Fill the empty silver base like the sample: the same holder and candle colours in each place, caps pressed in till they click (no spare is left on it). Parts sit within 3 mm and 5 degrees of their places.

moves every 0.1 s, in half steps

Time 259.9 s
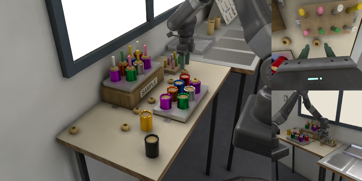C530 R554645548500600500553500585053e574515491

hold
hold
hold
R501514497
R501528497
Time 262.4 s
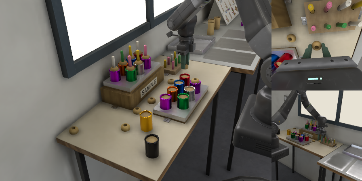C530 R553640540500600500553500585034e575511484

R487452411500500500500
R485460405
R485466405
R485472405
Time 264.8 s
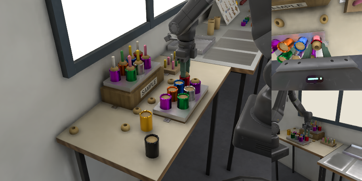C530 R547634504500600500553500585034e577500461

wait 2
R502500499
hold
R502500499500500500510
R502500499500500500506
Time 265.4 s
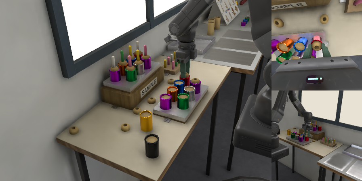C530 R547635504500600500553500585034e577500461

hold
hold
hold
R499500498
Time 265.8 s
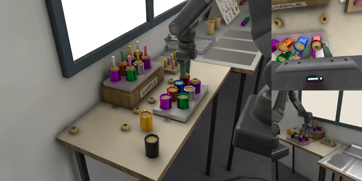C530 R547635504500600500553500585040e577500461

R499492498
R499480498
R502478499
R502488499
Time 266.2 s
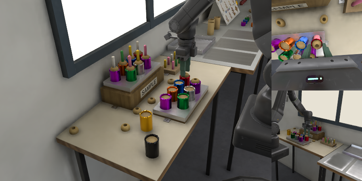C530 R547632504500600500553500585040e579499460

hold
hold
R500498500500500500482
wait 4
R501500497
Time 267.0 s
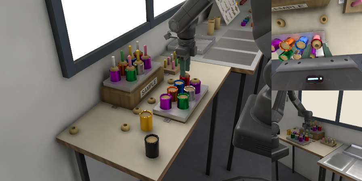C530 R547632504500600499553500585040e579499460

hold
hold
R502502499
R502506499
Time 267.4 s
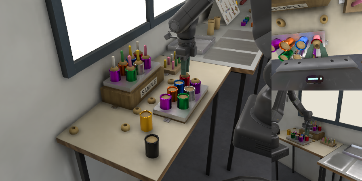C530 R547632504500600500553500585022e579499460

R502510499
R501512497
R501516497
R502520499
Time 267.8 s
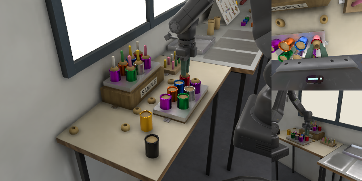C530 R547633504500600500553500585022e578499460

R502520499
hold
hold
R502500499
R499482503500500500530
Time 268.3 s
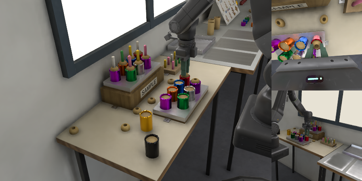C530 R547633504500600500553500585022e578499460

R485470522
R470472542
R461504556
R458536560
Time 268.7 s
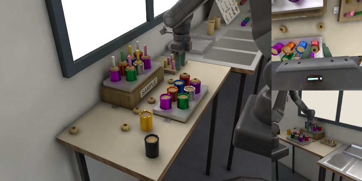C530 R541629512500600500553500585049e577501463

R461556556
R468560547
R479554531
R490542514
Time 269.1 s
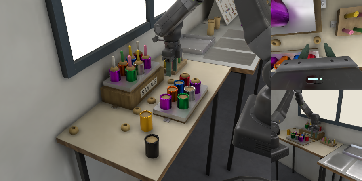C530 R534642523500600499553501585052e566510475

R497522503
hold
R502498499
hold
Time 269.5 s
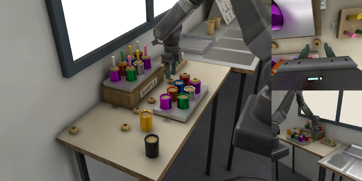C530 R534645524500600500553500585052e564512476

R502500499
R501514497
R501528497
R501534497
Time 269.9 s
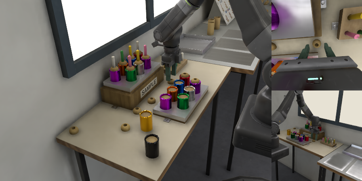C530 R534648524500600500553500585052e562514478

R501530497
R501516497
R502504499
hold
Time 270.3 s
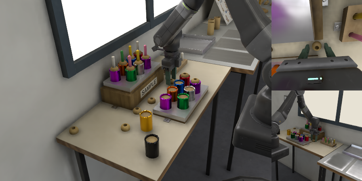C530 R534652523500600500553500585052e560516479

R502498499500500500475
hold
hold
hold
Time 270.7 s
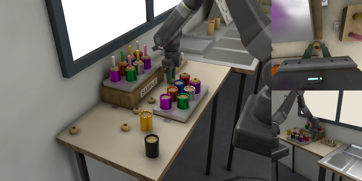C530 R534652524500600500553500585033e560516479

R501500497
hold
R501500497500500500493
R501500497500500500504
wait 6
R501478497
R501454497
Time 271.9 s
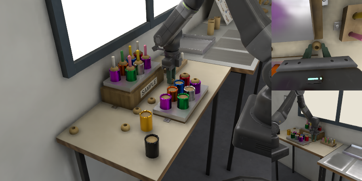C530 R534650523500600500553500585033e561515479

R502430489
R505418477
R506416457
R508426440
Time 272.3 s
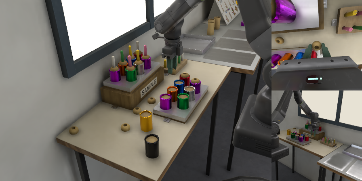C530 R535634518500600500553500585033e570505469

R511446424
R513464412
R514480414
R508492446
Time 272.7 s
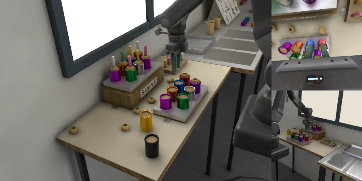C530 R537626501500600500553500585027e579498455

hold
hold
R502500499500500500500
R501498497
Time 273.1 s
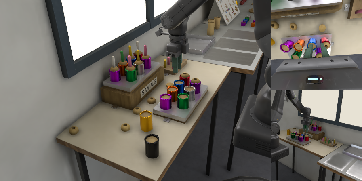C530 R537626499500600500553500585027e579497454

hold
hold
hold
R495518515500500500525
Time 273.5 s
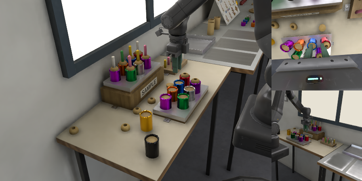C530 R537625499500600500553500585027e579497454

R486540533
R478562550
R475572556
R480566545
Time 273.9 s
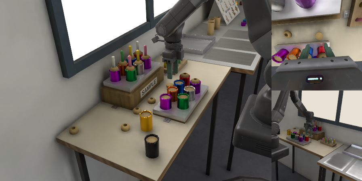C530 R533637508500600500553500585052e568505465

R489550527
R497526510
R499508503
hold
